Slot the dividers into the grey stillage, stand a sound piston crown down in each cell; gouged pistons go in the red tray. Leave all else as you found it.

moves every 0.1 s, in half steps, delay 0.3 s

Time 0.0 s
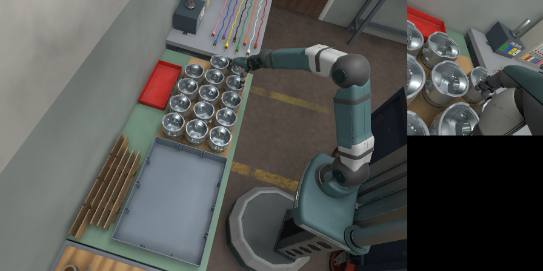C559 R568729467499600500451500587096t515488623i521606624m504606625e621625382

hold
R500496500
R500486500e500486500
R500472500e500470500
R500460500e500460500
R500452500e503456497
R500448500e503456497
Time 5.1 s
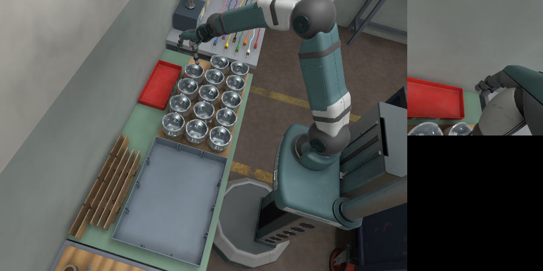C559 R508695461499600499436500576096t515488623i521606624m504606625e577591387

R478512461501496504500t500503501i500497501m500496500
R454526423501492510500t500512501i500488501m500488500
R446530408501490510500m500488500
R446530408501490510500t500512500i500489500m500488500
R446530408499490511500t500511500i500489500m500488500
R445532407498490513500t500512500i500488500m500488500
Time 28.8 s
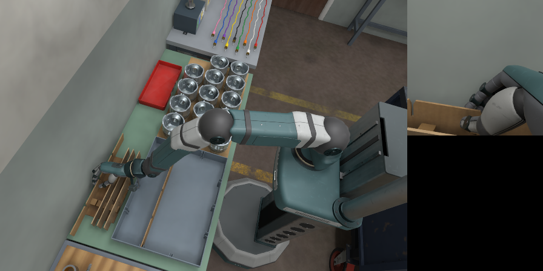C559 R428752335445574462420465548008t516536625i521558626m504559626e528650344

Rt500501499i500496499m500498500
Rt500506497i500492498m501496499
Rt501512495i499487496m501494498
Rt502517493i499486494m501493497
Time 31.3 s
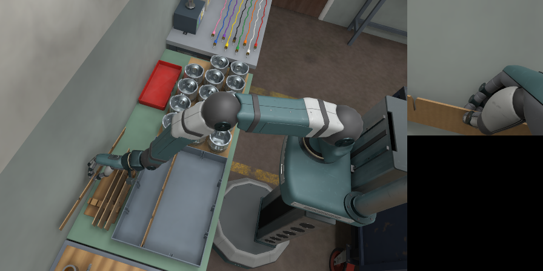C559 R429733335445574462420465548000t516542623i521554625m505557625e528630344

R583496481
R590500480500496497500t503517493i499488496
R592500479501496499500
R590500480501494499500
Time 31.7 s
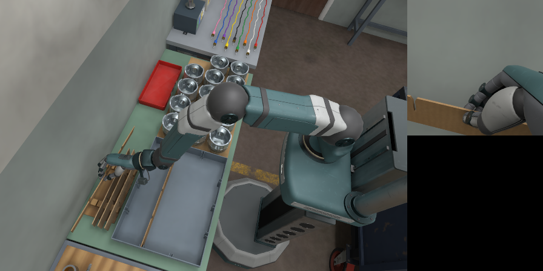C559 R441729333446575462419465547000t516542623i521554625m505557625e529622343

R589500479500494497500
R590500477500494497500
R592500479500494497500
R590500480500494497500
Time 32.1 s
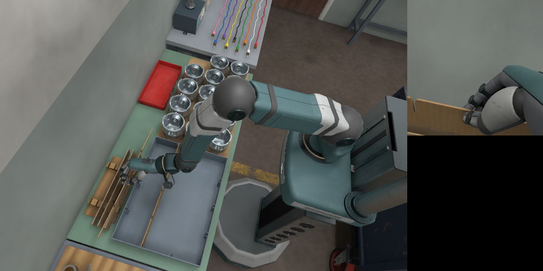C559 R461729329448576461417466544000t516542623i522554626m505557625e532615341

R589500479501494499500
R589500479501492499500
R590500477501492499500
R590500480500492497500
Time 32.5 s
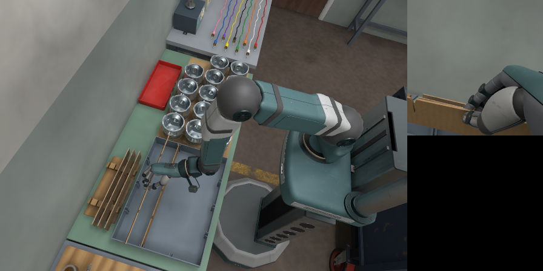C559 R481729325451577459415467540000t516542623i522554626m505557625e533612338

R590500480500492497500
R587500480500492497500
R580502481500492500500m499496499
R569506483500492500500
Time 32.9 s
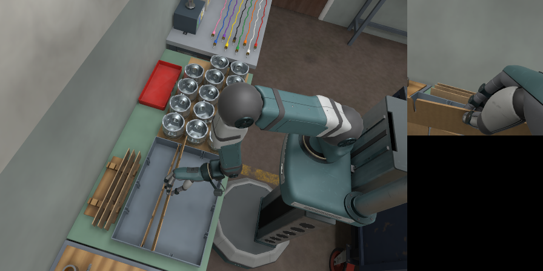C559 R501729321454578457412468535000t516542623i522554626m505557625e533612334

R542514489
R516518494500498500500
R504512499
R501504499
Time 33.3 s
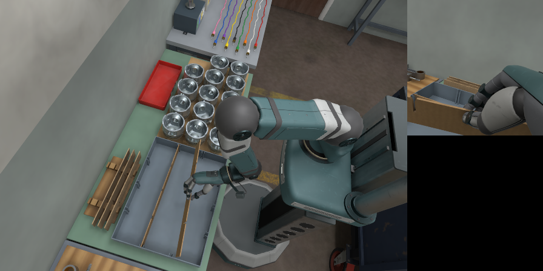C559 R518730317457578455410468530000t516542623i522554626m504557625e533617329

hold
hold
R494504503499502493500
R490506504495506486500
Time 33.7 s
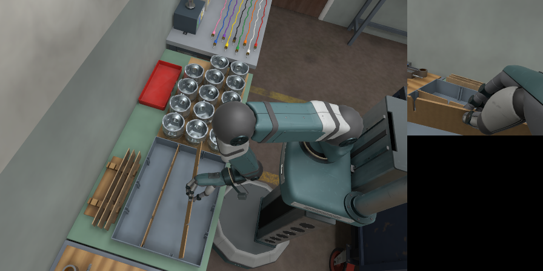C559 R519732317458578455410468529000t516542623i522554626m504557625e532621328

R490506504494506484500
R490504504495506486500
R491506505495506486500
R491506505495506486500
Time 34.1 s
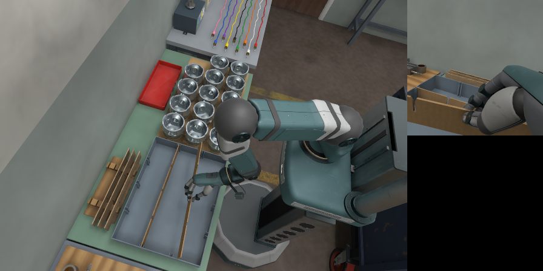C559 R518733317462580454409475532000t516542623i522554626m504557625e532618329

R491506505494508484500
R490506504494508484500
R493506504496506484500
R493504504496506487500
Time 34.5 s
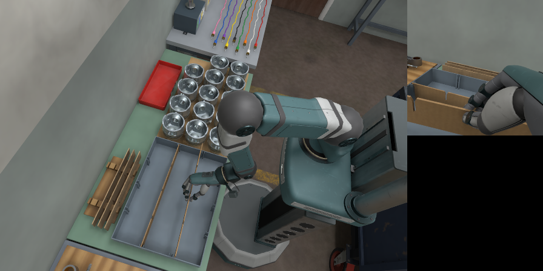C559 R516734318468582452408487538000t516542623i522554626m504557625e534613330

R494502503498504491500
hold
hold
hold
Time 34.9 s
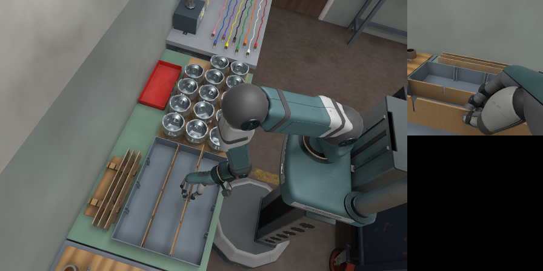C559 R514736318475583451410498543000t516542623i522554626m504557625e535608331

R500500503
hold
R501506501
R501512501
R501508504500500503500
R503504506
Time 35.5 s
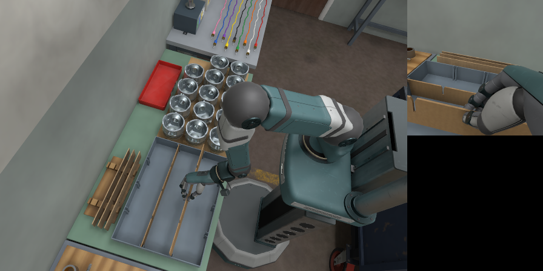C559 R514736319475584451410498543000t516542623i522554626m504557625e535608331

R504506504501500501500
R501508501
R501512501
R501514501
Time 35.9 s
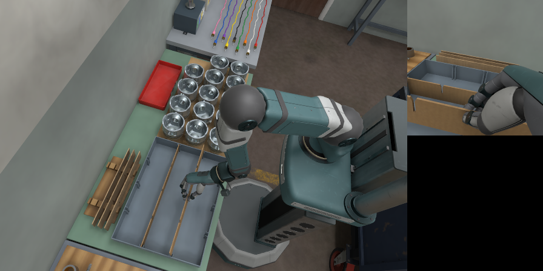C559 R515738319474583451410497543000t516542623i522554626m504557625e534611332

R503514500499502499500
R504510499497502500500
R507510499
R508512500499500501500
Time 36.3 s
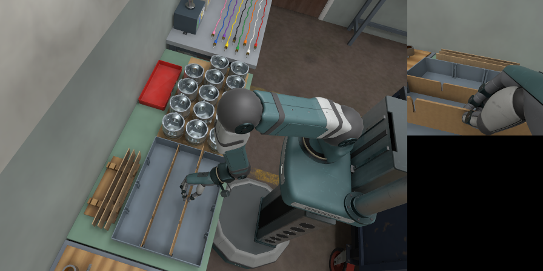C559 R515740319474583452410496543000t517542624i522554626m504556625e533614331

R506516500500500503500
R504518502500500503500
R506512503
hold
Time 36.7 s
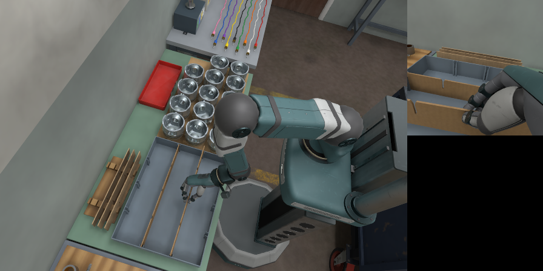C559 R515742319473583450410497543000t517542624i522554626m504557625e532617331

hold
hold
R504488504
R504474504
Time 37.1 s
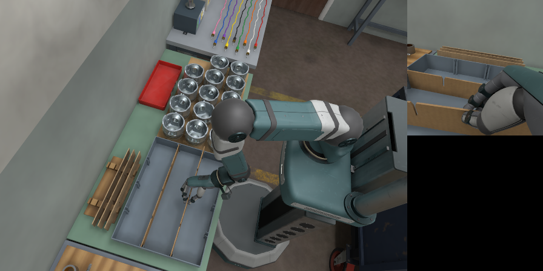C559 R515745318472582450410495543000t517542624i522554626m504557625e531621330

R504468504
R503468503
R501468501
R500468500
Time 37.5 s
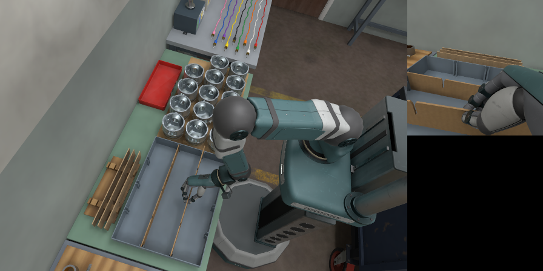C559 R515742319472582450410495543000t517542624i522554626m504557625e532618331

R500470500
R500470500
R500470500
R500472500
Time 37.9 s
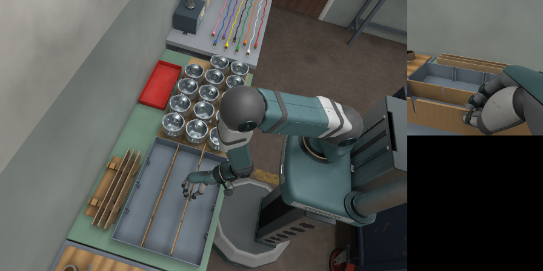C559 R516735319472582450410495543000t516542624i522554626m504557625e535610331

R500482500
hold
hold
hold
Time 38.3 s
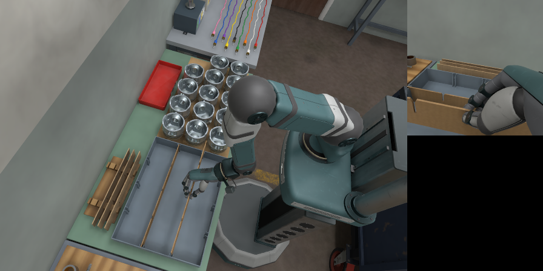C559 R516729319472582450410496543000t516542624i522554626m503557625e538603332

R501516499497500503500t501517493i498488495m501495498
R500530497497500506500
R500536497497500506500
R500534497498500504500
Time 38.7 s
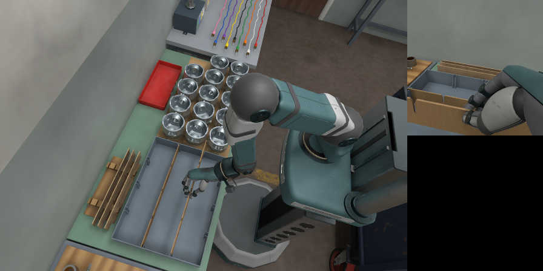C559 R516728319472582450410495544000t516542624i522554626m504557625e538602332

R500526500
R500518500
R501510504500500503500
R504504504501500504500
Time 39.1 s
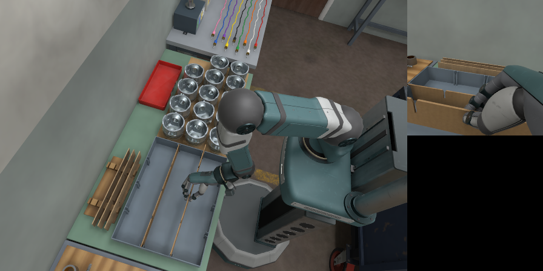C559 R516736318469580449410493544000t515542623i520554626m504557625e534612331

R504504504
R501508501
R500512500
R500514500
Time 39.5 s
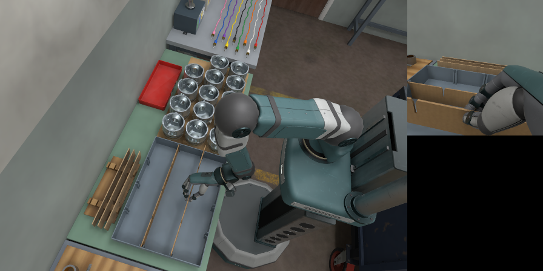C559 R516738319467580449410491544000t515542623i520554626m504557625e532617331

R500512500
R499510499499500499500
R500510500
R501512501
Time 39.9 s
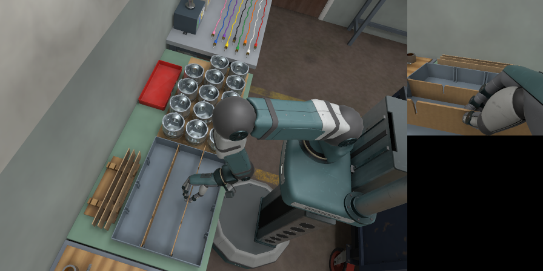C559 R516741319467580449410491543000t516542624i520554626m504556625e532619331

R501516501
R501516501
R503510503
R503504503
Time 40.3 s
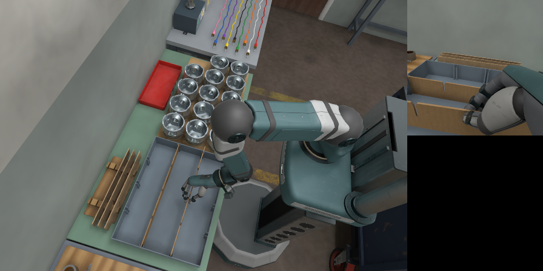C559 R516743318468580449410492544000t516542624i520554626m504556625e531622330

hold
hold
R503486503
R503474503
R503468503
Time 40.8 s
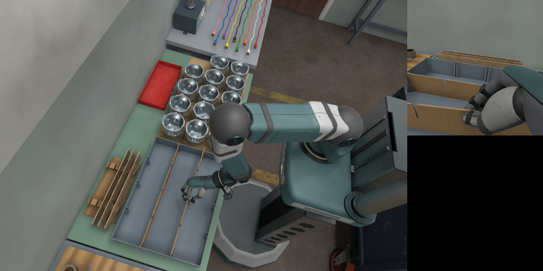C559 R516745318468580449410491543000t516542624i520554626m504556625e530624330

R501468501
R501468501
R500470500
R500470500
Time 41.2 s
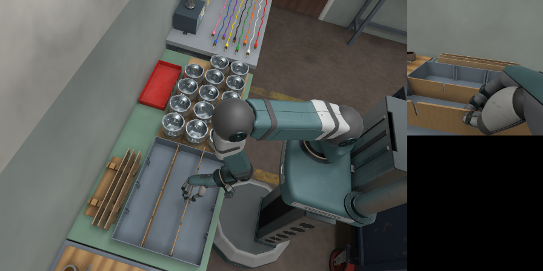C559 R516741319468580449410492544000t515542624i520554626m504556625e532619330

R500470500
R500468500
R500472500
R500484500
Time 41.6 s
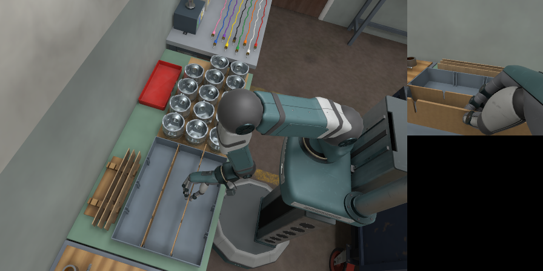C559 R516734319468580449410492544000t515542624i520554626m504556625e534612331

R499494499
hold
hold
R500514500500500503500
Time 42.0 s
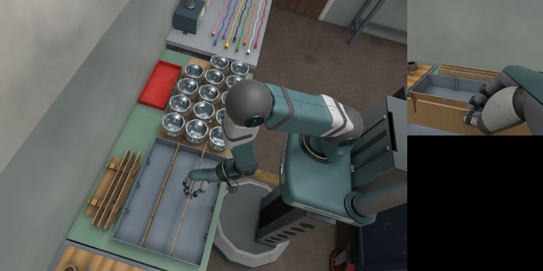C559 R516728319468580449410492544000t515542624i520554626m504556625e536606331

R500528500
R499534499
R499532499501498501500
R500526500
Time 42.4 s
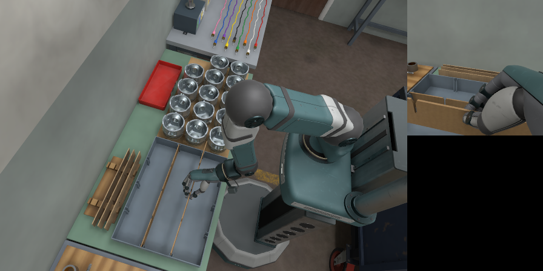C559 R516729318467579449410491544000t515542624i520554626m504556625e536607331

R501518501
R501510504500500503500
R503504506
R504506504501500501500
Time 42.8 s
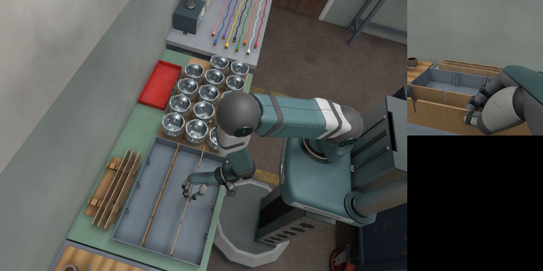C559 R516736318467579449410490543000t515542624i520554626m504556625e533615330

R501508501
R500512500
R500514500
R499512499499500499500
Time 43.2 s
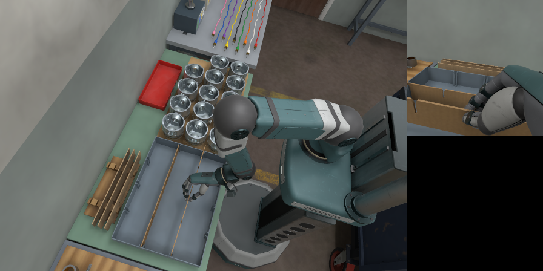C559 R516738319465579449410488543000t515542624i520554626m504556625e532619331

R499510499
R500510500
R500512500
R499514499
